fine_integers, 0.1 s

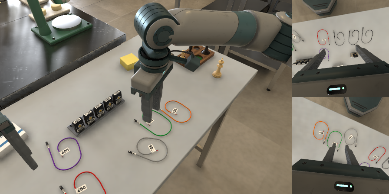R 655 -120 93, 0 0 -100, -23 97 0, 40. L 695 252 183, 0 0 -100, 0 100 0, 128. Camera 418 180 558, 45 -52 -73, -74 -67 2
65533,-11993,9342,3570,-31165,27,3955,69454,25151,18325,2,-31391,-16,12800

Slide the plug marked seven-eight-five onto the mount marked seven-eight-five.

64988,-5995,7143,4941,-31075,-60,3255,69435,25235,18330,7,-31405,-8,12800
